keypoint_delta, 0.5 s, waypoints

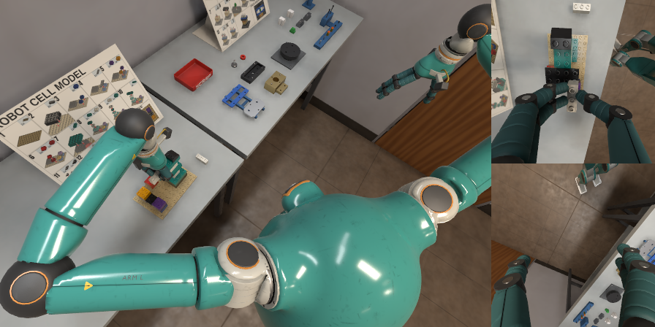R 541 531 511, 0 100 1, -100 0 8, 126, tips 0 -75 146, 12 74 147, -12 74 147. L -169 681 289, 0 100 0, 84 0 -54, 9, tips 0 12 144, 12 -14 146, -12 -14 146. Base. Camera 875, 11 89 44, 99 -12 0

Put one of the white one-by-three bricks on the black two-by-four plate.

L520518505474502514489498504t500473484i500526487m500526487 B500500500
